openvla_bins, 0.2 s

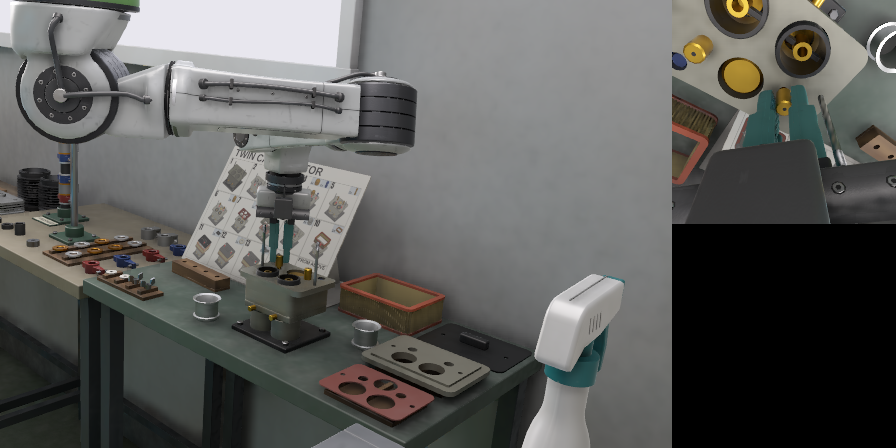R -103 56 1266, -8 97 24, -99 -6 -10, 13. Base. Camera 1306, 8 -97 -24

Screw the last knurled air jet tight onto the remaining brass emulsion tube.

128 130 129 128 128 128 22 128 128 128
